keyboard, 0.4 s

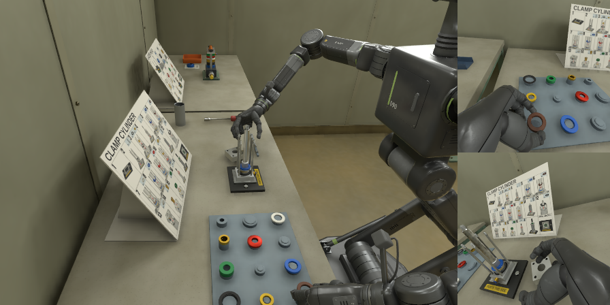R 86 530 976, 7 53 -84, -100 0 -8, 60, tips 15 9 124, 24 84 125, 6 84 125, -10 40 66, -22 39 59. L 177 572 376, -18 75 64, 96 0 27, 20, tips 15 -22 124, 15 -70 125, 6 -44 69, -10 -41 61, -21 -40 55. Base. Camera 614, 1 53 85, 100 -2 0

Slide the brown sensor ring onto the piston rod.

L> a5 r10 w20 x14
